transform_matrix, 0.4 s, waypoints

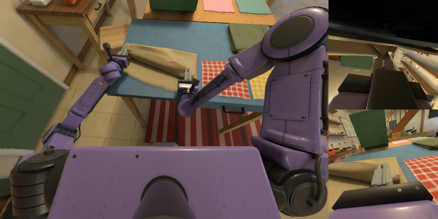R 520 -121 842, 100 -9 0, -9 -100 1, 4. L 669 231 835, 96 -9 -25, 10 100 1, 10. Base. Head 0 66. Camera 110 0 1283, 41 0 -91, 0 -100 0
right matrix: -0.004 -0.087 0.996 0.520 0.007 -0.996 -0.087 -0.121 1.000 0.006 0.004 0.842; gripper: 0.004
left matrix: -0.245 0.098 0.965 0.669 0.029 0.995 -0.094 0.231 -0.969 0.005 -0.246 0.835; gripper: 0.010
base: 0.000 0.000 0.000
head: -0.001 1.153

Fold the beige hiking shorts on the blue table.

right matrix: 0.001 -0.087 0.996 0.516 0.007 -0.996 -0.087 -0.121 1.000 0.007 -0.001 0.841; gripper: 0.001
left matrix: -0.254 0.098 0.962 0.663 0.030 0.995 -0.094 0.232 -0.967 0.005 -0.256 0.834; gripper: 0.005
